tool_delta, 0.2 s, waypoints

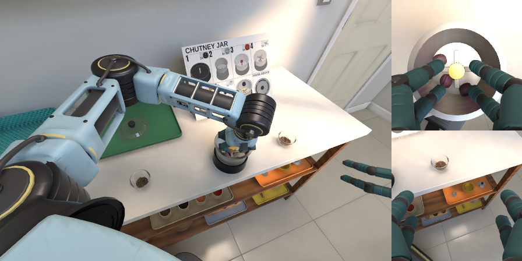R 415 361 196, -1 65 76, 100 0 2, 104, tips 19 -60 131, 19 61 131, -19 61 132, -19 -61 132. L 123 442 338, 1 93 38, 100 -1 -1, 29, tips 19 22 131, 19 -23 131, -19 -22 131, -19 22 131. Base. Head 32 48. Camera 544, 0 74 67, 100 0 0

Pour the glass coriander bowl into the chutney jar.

R494550549480491519485t500506499i500493499m500493499r500507499 L529494437500500500499t500500500i500500500m500500500r500499500 B500501499 E499500
